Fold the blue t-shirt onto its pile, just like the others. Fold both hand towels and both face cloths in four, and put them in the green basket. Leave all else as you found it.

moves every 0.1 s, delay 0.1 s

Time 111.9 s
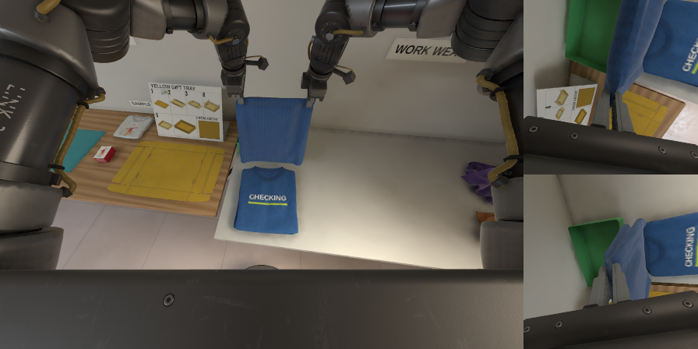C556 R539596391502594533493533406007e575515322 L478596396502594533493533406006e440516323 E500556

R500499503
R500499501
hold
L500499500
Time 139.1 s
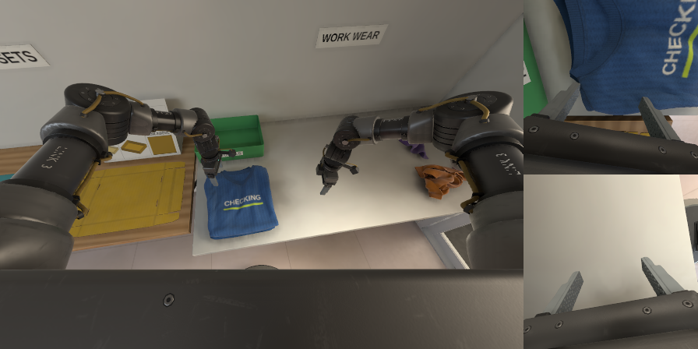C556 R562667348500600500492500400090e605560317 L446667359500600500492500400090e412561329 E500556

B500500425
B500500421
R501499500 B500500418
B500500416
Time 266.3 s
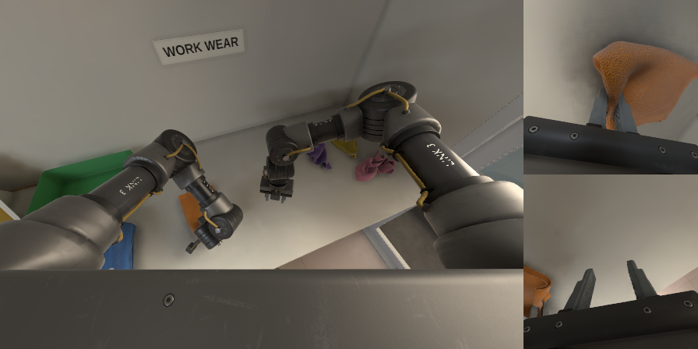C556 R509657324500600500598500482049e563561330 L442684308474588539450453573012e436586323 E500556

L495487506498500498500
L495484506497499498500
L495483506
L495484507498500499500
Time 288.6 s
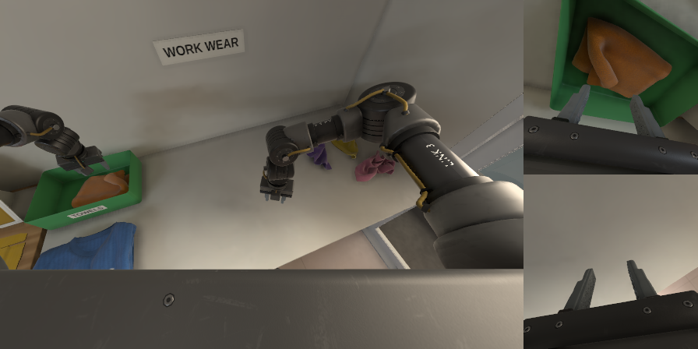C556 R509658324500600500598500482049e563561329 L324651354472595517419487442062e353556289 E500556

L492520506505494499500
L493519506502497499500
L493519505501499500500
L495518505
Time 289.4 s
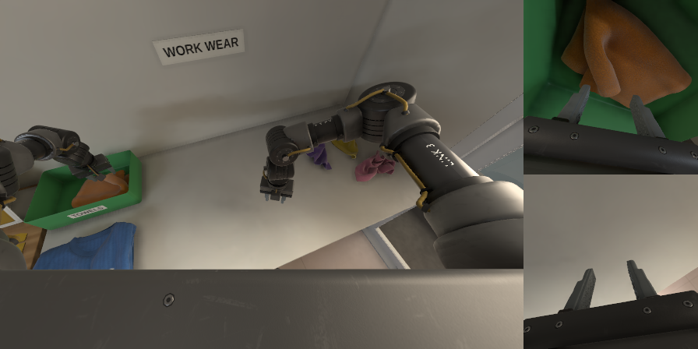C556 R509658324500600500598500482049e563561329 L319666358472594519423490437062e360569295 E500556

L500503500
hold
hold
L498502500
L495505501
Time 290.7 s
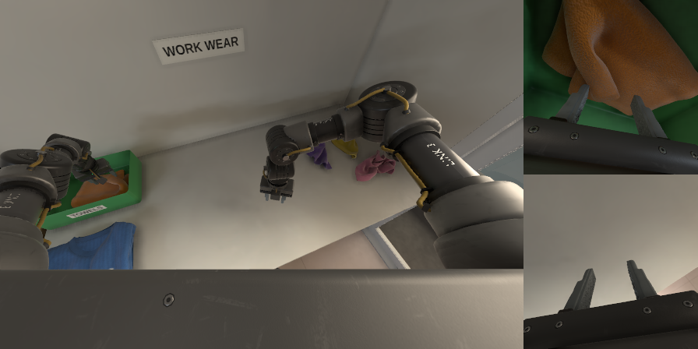C556 R509657324500600500598500482049e563561329 L313674359472594519423490437065e374585303 E500556

L499507503
L499506503
L499506501
L500504500
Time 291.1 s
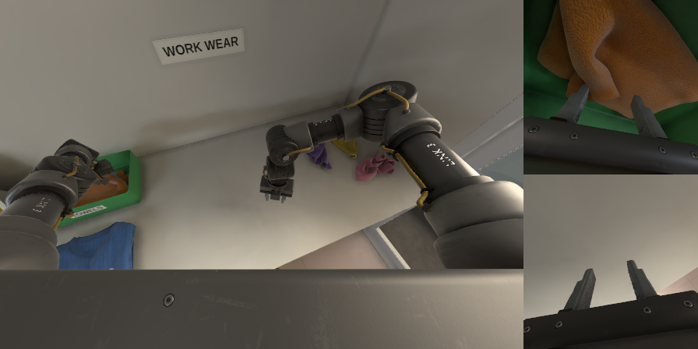C556 R509657324500600500598500482049e563561329 L313677360472594519423490437065e376590302 E500556

L500502500
L500501500
hold
hold
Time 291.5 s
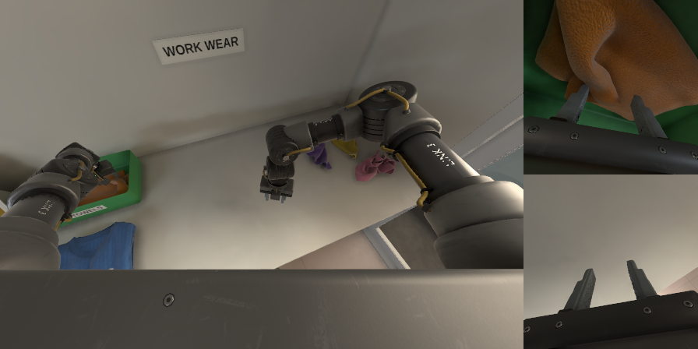C556 R509657324500600500598500482049e563561330 L313678360472594520423490437065e376591301 E500556

hold
L500500500500500500478
hold
hold
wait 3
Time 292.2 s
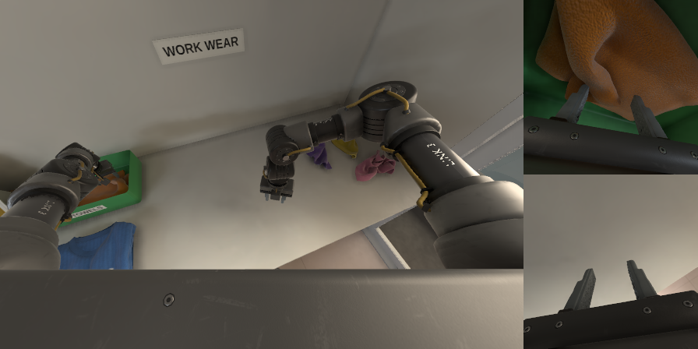C556 R509657324500600500598500482049e563561330 L313678360472594520423490437064e376591301 E500556

hold
hold
hold
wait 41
L500500500500500500490
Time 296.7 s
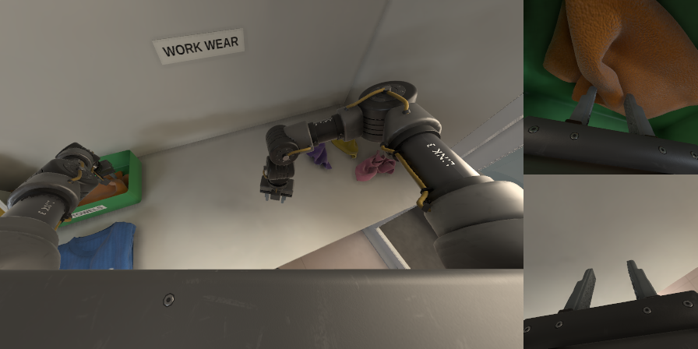C556 R509657324500600500598500482049e563561329 L313678360472594520423490437043e376591301 E500556

L500500500500500500490
L500500499500500500490
L500500499500500500490
L500500500500500501490
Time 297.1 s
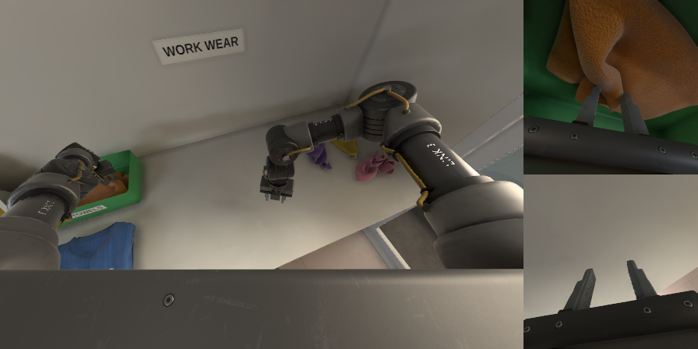C556 R509657324500600500598500482049e563561329 L313678360472594520423490437029e376591301 E500556

L500500500499500501490
hold
hold
hold
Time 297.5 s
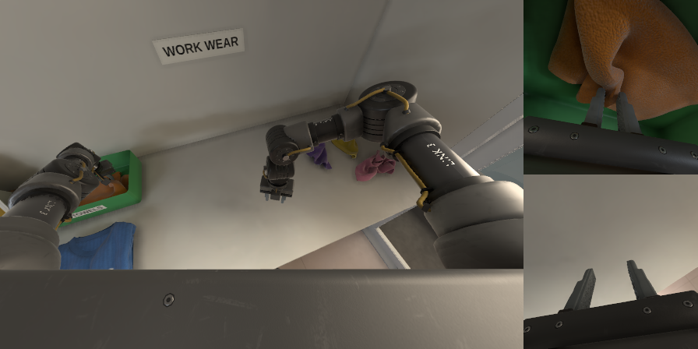C556 R509657324500600500598500482049e563561329 L313678360471594519423489437019e376591301 E500556

L500500500500500500490
L500500500500500500490
L500500500500500500495
hold
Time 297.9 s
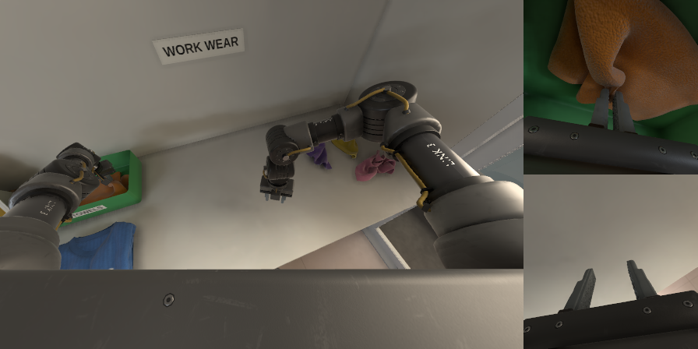C556 R509657324500600500598500482049e563561330 L312678360471594519423489437006e377591301 E500556

hold
hold
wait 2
L501497500
L501493501500501500500e499490505
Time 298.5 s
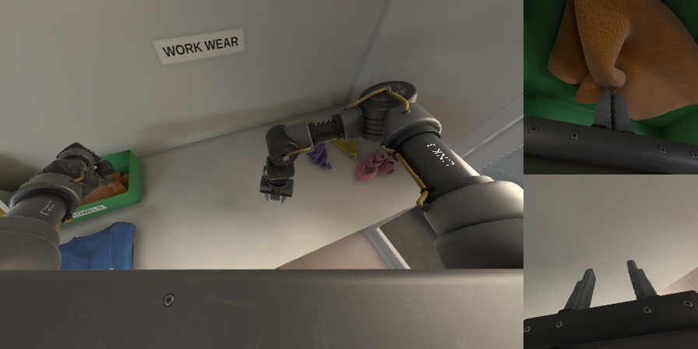C556 R509657324500600500598500482049e563561330 L312677360471594519423489437004e377591302 E500556

L503489502500502500500e498485507
L504487501499503500500e497483507
L505487500498503501500e493480505
L506486501498504501500e487477501
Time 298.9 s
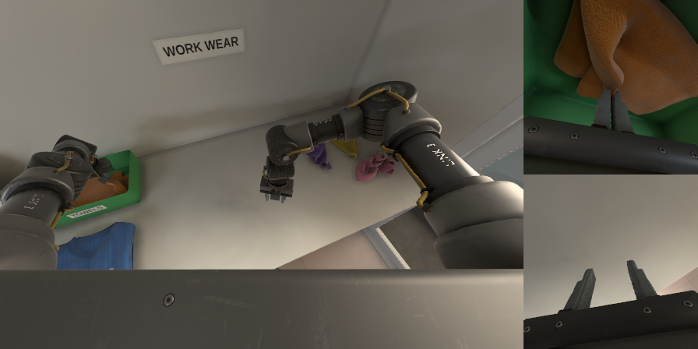C556 R509657324500600500598500482049e563561329 L314673361472594519421488440004e375584304 E500556

L507487503498504500500e486477498
L507488503499504500500e485481496
L507490503499505501500
L508490504499506501500
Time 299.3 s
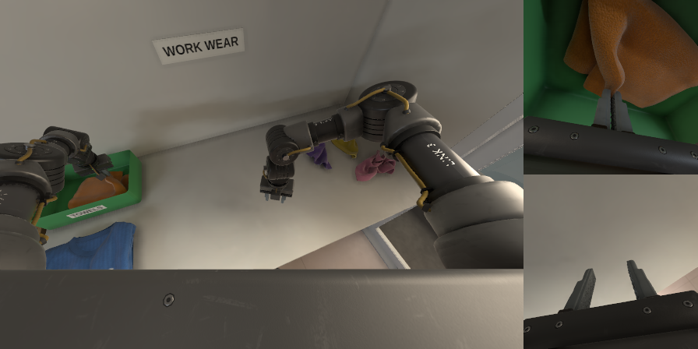C556 R509657324500600500598500482049e563561329 L317668362472594520417487445004e369576302 E500556

L509491505498506500500
L511492505498507499500
L512493506498507500500
L512493506498507500500
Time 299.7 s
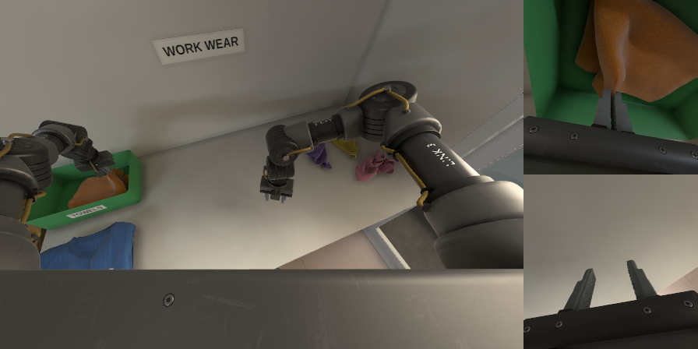C556 R509657324500600500598500482049e563561329 L321664365474594520413485454004e367572302 E500556

L512495507498508500500
L512496507498508500500
L512499506498507500500
L512501506498506500500
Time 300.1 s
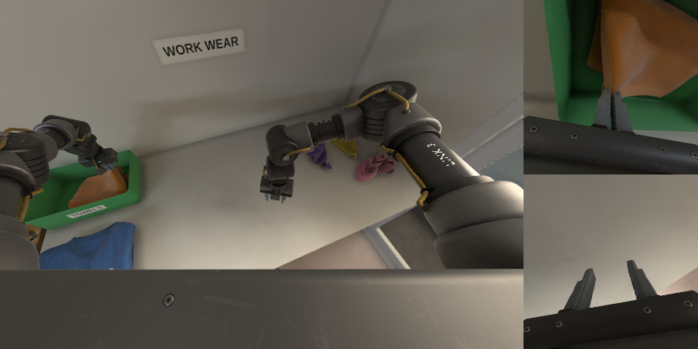C556 R509657324500600500598500482049e563561329 L326663367476595520408484463004e368570304 E500556

L511503506498506500500
L511505507498506500500
L510507506498506501500
L510509506498506501500
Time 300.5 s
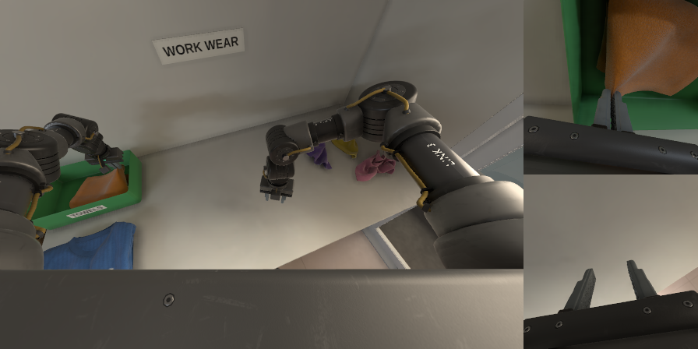C556 R509657324500600500598500482049e563561329 L330665370477596519406483472004e373572307 E500556

L508508504499505501500
L507506504499503500500
L503503502
L501501501500501500500
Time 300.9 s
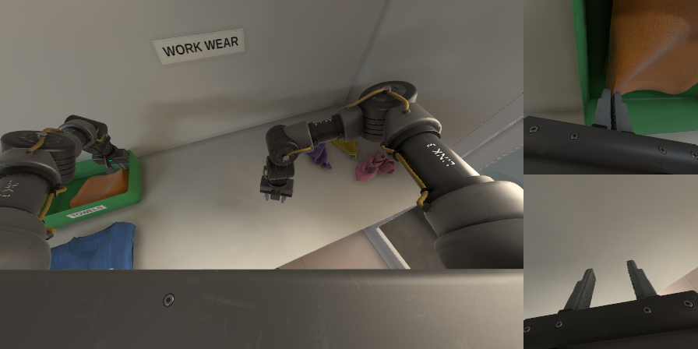C556 R509657324500600500598500482049e563561329 L333668372478596518404482477004e377575309 E500556

hold
hold
hold
hold
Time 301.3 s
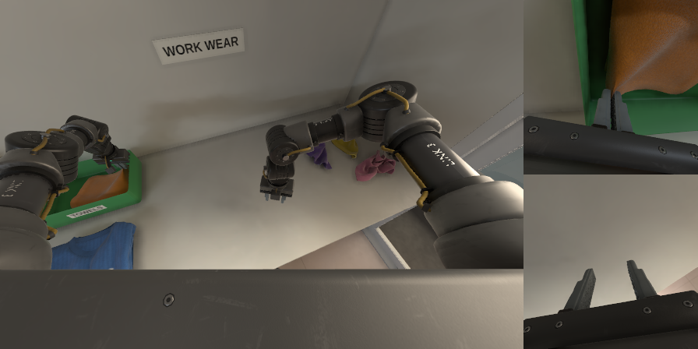C556 R509657324500600500598500482049e563561330 L333668372477596519404482477004e377575309 E500556

L500500500
hold
L500500499
hold
hold
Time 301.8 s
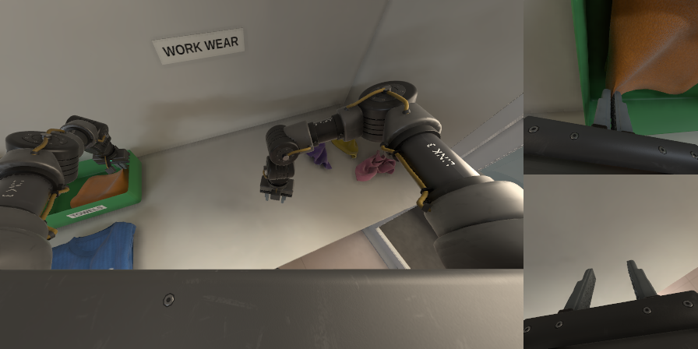C556 R509657324500600500598500482049e563561329 L332668372477596519404482477004e377575309 E500556

L500500500
hold
hold
L500501500
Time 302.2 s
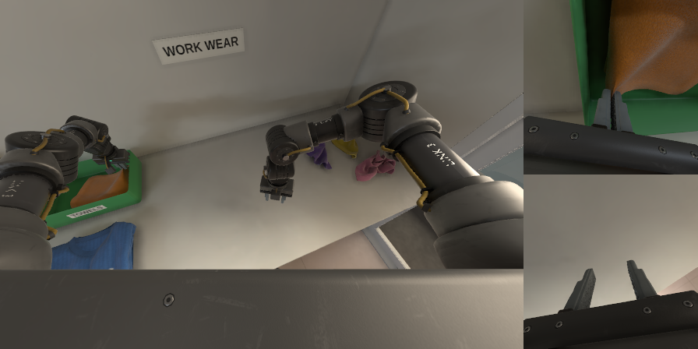C556 R509657324500600500598500482049e563561329 L332668372477596519404482477004e377575309 E500556

L499507500500500499500e514514505
L498512502500500498500e524527506
L498512504500501498500e519525502
L499508503500501498510e507515498
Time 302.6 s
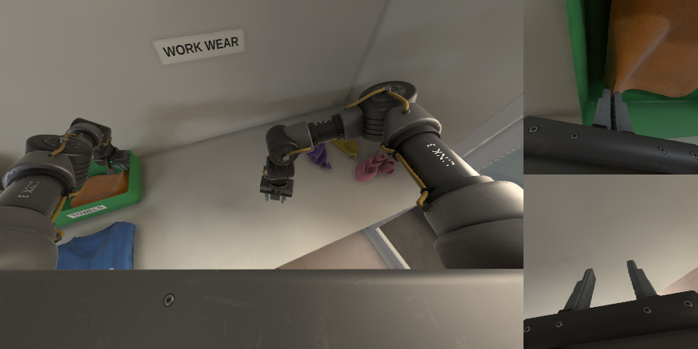C556 R509657324500600500598500482049e563561330 L332671372479596518404484477004e384583311 E500556

L499504500499500498508e500506497
L499500499500500499518e497502498
L499497499
L499496500501500500509
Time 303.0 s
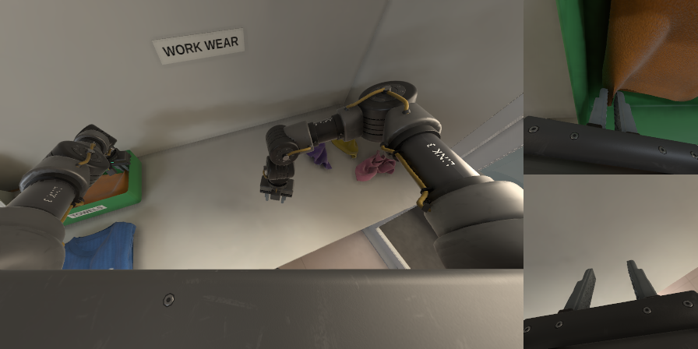C556 R509657324500600500598500482049e563561330 L332672372481597518404486477021e384584310 E500556

L499493499
L498489498
L499485496
L500482495499500500504
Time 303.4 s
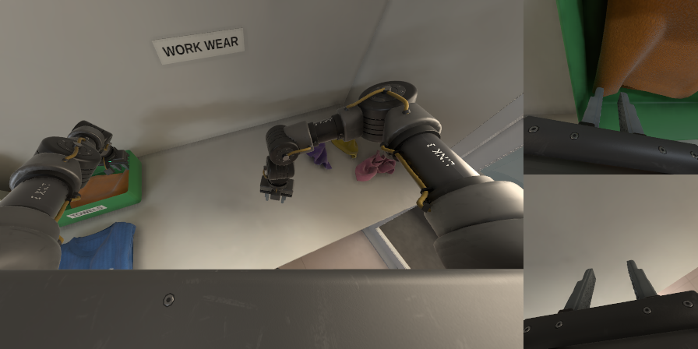C556 R509657324500600500598500482049e563561329 L331669372481596518404486477023e379578310 E500556

L500479494
L501479494499500500505
L500478492500500501500
L499478489500501501504
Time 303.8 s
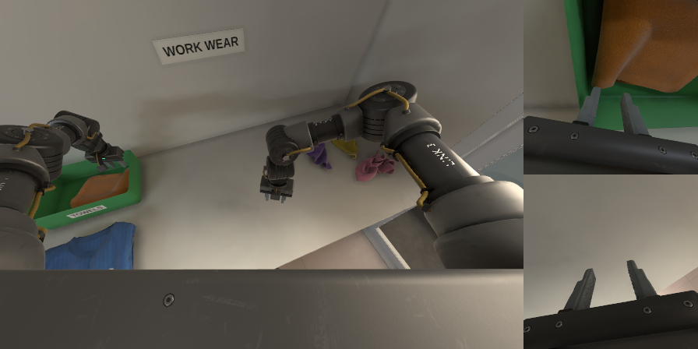C556 R509657324500600500598500482049e563561329 L331661370481597518404485477032e369566306 E500556

L498476486499501501500
L498476484499501501505
L498474482499501502500
L497473479499501502504
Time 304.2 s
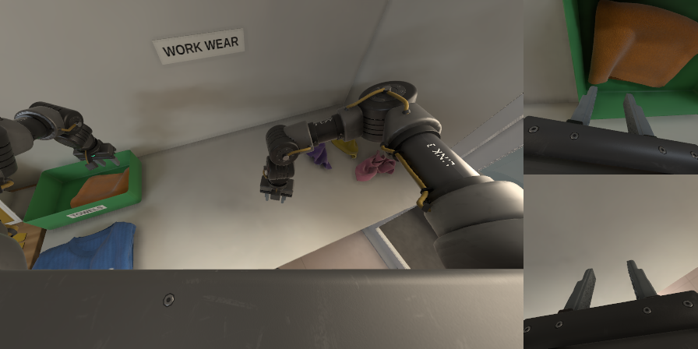C556 R509657324500600500598500482049e563561329 L330651364479596518404483479041e359556297 E500556

L496472478
L495471476499500501505
L495469474499500501500
L496470474499501501500
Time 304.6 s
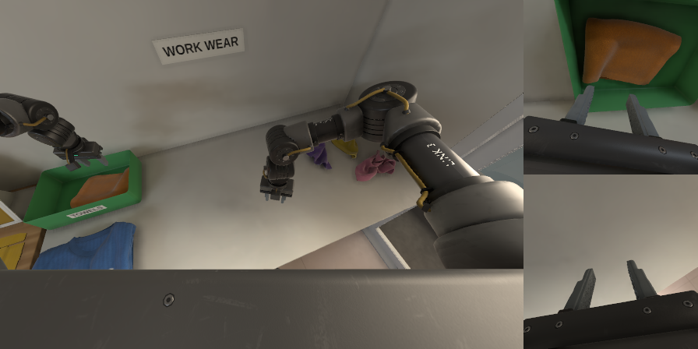C556 R509657324500600500598500482049e563561329 L328639354477596517404480480050e350548285 E500556

L498481483
L499493493500500501500
hold
hold
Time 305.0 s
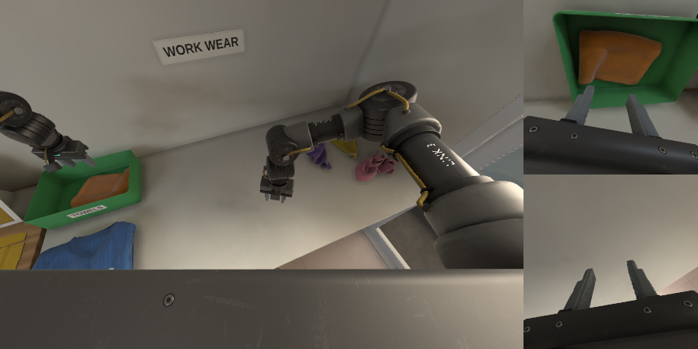C556 R509657324500600500598500482049e563561330 L327632348476595517404479480050e347546280 E500556

hold
hold
R508498503500502500503 L507499498499503500500
R517496507500504500506 L514499496498507500500
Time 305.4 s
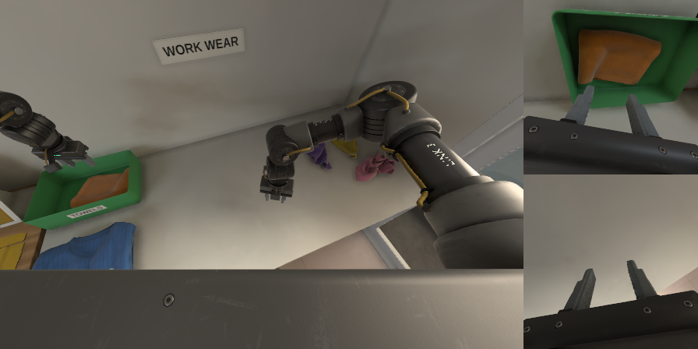C556 R509657324500600500598500482049e564560330 L327632348476596517404479481050e347546280 E500556

R528495513500506500500 L522499494497512500500
R535494516500507500504 L527500493497515500500
R538493517500508500500 L530500492496517500500e498496495
R538493516500508500503 L530500491496517500500e499495497
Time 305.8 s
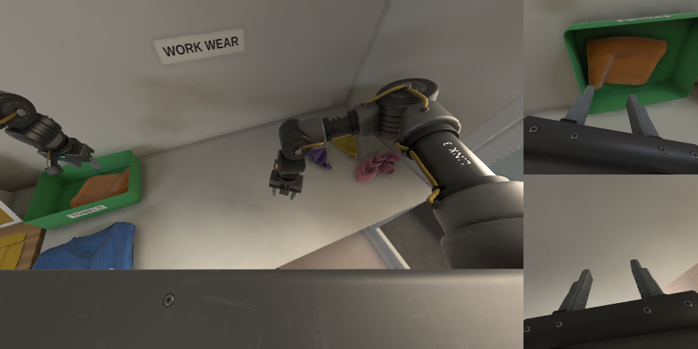C556 R521655329500600500596500473059e577558328 L337632346479596517402478499050e346545277 E500556

R538494516500509500500 L529501492496517499500e499496497
R537494517500509500504 L528502492496517499500e500498500
R536495517500509500500 L527502493496517500500
R535495515500508500504 L527501494496517500500
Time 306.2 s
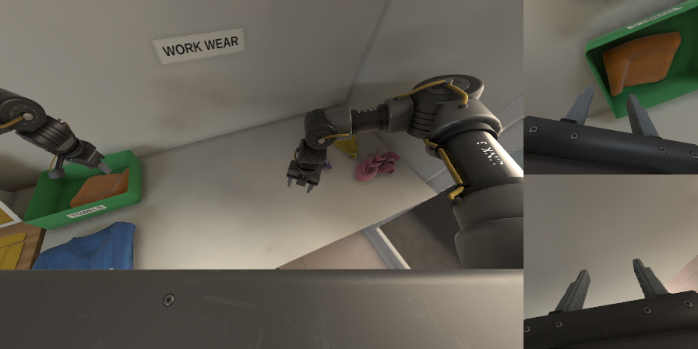C556 R537652336499600500592501461066e591555325 L349633342483597516405479525050e346543277 E500556

R535496515500508499500 L527501494496517500500
R535496516500508499503 L527501495496517500500
R534497514500508500500 L525502496496517500500
R533497514500509500504 L525502496496517499500
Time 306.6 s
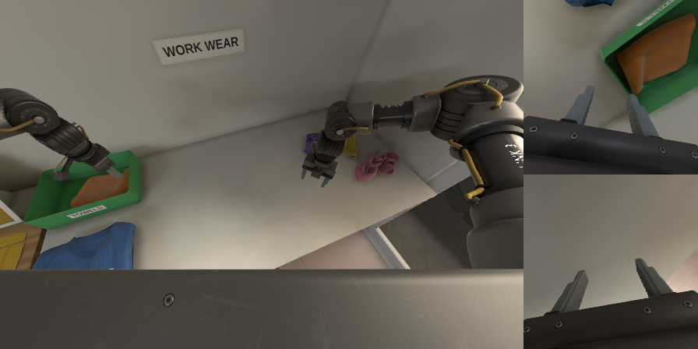C556 R551651343500600500587500450073e602554321 L360634340486598514415481548050e347543279 E500556

R532497514500509500500e518493491 L524502497496517499500
R532498513500509500503 L524502497496517500500e506495510
R531499512500508500500 L523502499496517500500
R531499512500508500500 L522502500497517500500
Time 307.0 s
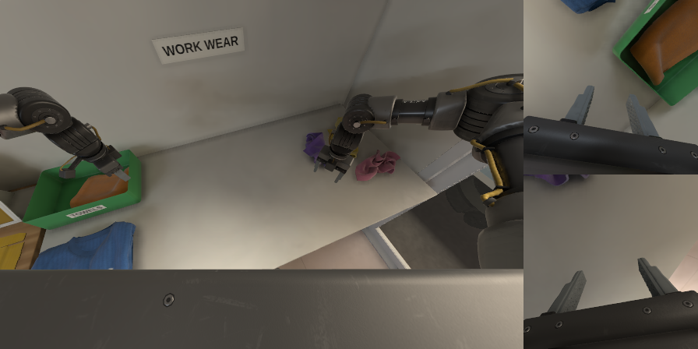C556 R565649348500600500580500440080e609551317 L370634339490599512429484569050e350541284 E500556

R531501512500507500500 L521503500497517500500
R530500512500506499504 L521502500497517499500
R529500511500506499500 L521502500498517499500
R528501511500506500500 L520504500498517500500
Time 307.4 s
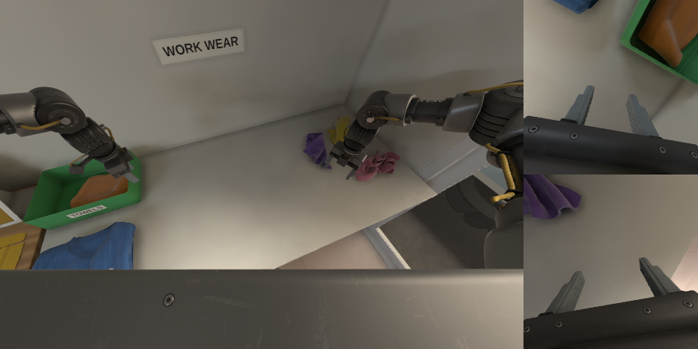C556 R577649353500600500574500432084e614551314 L379635339493599510449488585050e352541288 E500556

R528502510500506500500 L520504500498517500500
R528502511500506500504 L520504501498517499500
R528502511500506500500 L520504501498517499500
R528502510501507500500 L519504501498517500500e509497512
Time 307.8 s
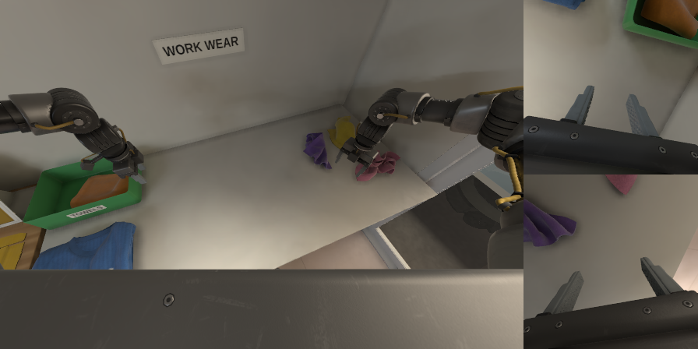C556 R589650358500600499567500426088e617552312 L387637339496600508471491595050e355542292 E500556

R526502510501507500500 L518504501498517500500e512497514
R526503510500506500505 L519505501498517500500
R525504510500506499500 L518505501498517500500
R525504510500506499500 L518505502498517499500
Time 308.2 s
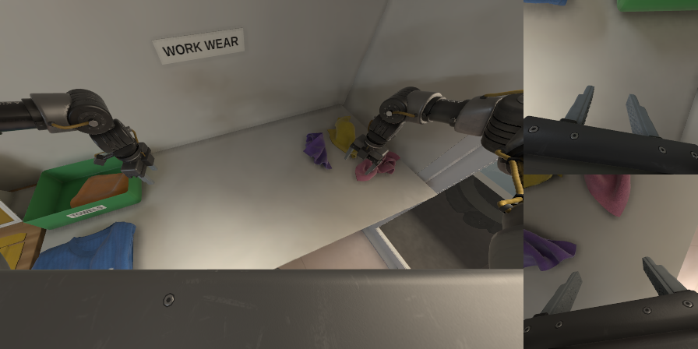C556 R600651362499600500560500420093e618553311 L395639340497600506496494600050e360541298 E500556

R524505509500506500500 L517506502498517499500
R524505509500506500504 L517506502498517500500
R524505508500506500500 L517505502498517500500
R523506508501506500500 L516505503498517500500
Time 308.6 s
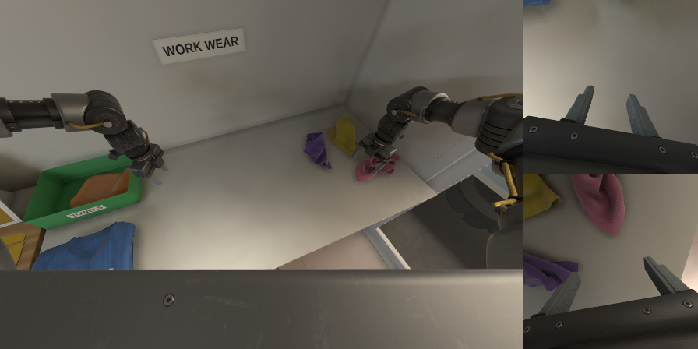C556 R611653366500600500553500415097e616556312 L403641341499600504521497598050e365542303 E500556

R522506508501506499500 L515506504498517500500
R521506509500506499503 L514507504498516499500
R517505507500505500500 L511506503498513499500e510499509
R512504505500503500500 L508504502499510500500
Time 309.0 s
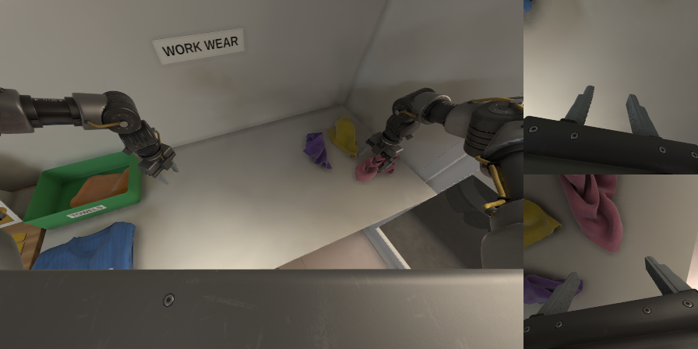C556 R620656370500600500545500411100e612560314 L409644342500600501544499590050e370543308 E500556

R506502502 L504501501499506500500
R502501500
L500499500500500500500
hold
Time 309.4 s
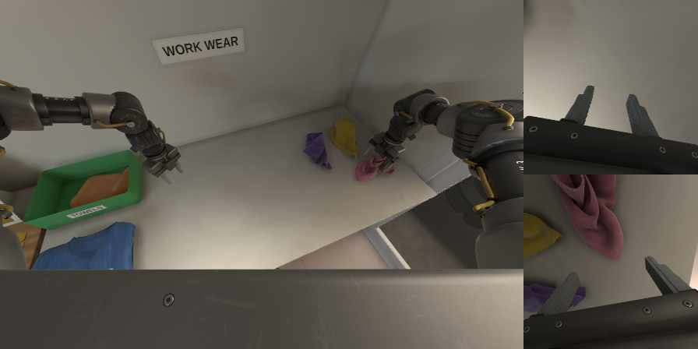C556 R622657370500600500543500410100e611561315 L410645343500600499550501586050e371543309 E500556

R500501500500501499497 L499500500
R499506500501501498500
R498513499502500497500
R498521498503500495497
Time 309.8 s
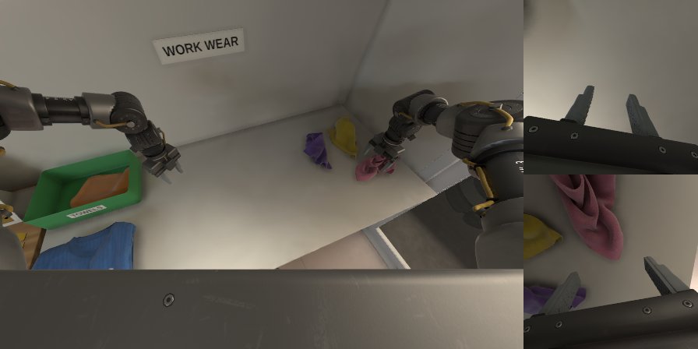C556 R622659370502600501543500410097e612563314 L410645343500600500550500587050e371543309 E500556

R498526498503500493493
R498527498504500492500
R497524499504500492500
R498522499504500493500
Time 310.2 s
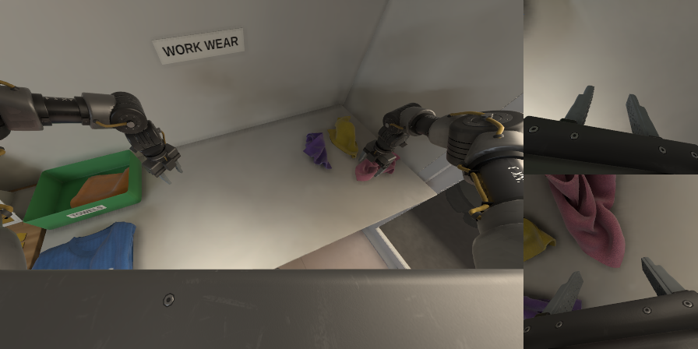C556 R621669370512599505543500410090e612568313 L410645343500600500550500587050e371543309 E500556

R499519500503500494500
R500517500502500496500
R500515500501500499497
R501514500500500500500
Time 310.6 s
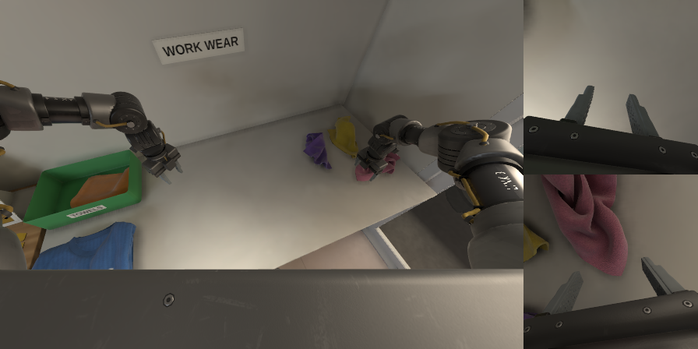C556 R620677369519598509543500410090e609574313 L410645343500600500550500587050e371543309 E500556

R501513500
R501512500
R501511500
R502509500
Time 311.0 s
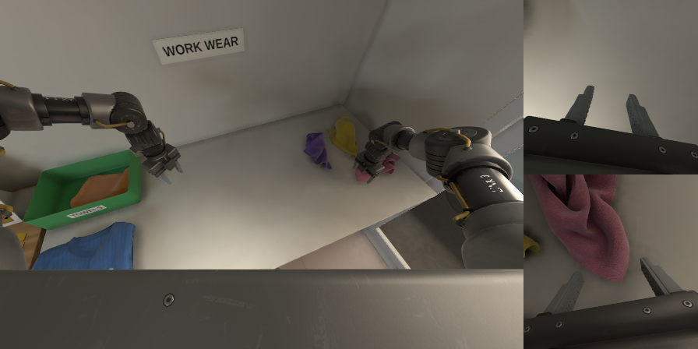C556 R621682370519598509543500410087e606578314 L410645343500600500550500587050e371543309 E500556

R502507501
R503505501
hold
hold
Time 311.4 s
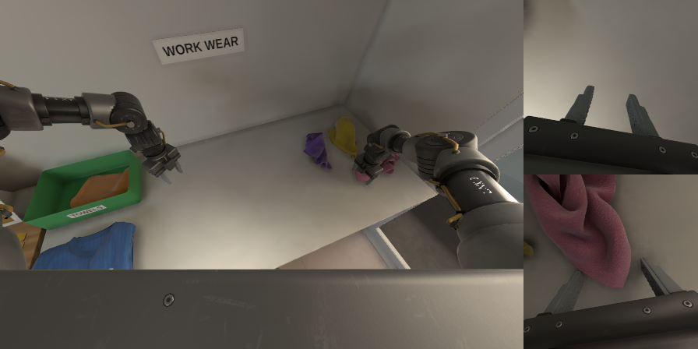C556 R622685370519598509543500410087e604581314 L410645343500600500550500587050e371543309 E500556

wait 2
R500500500500500500471
hold
R500500500
hold
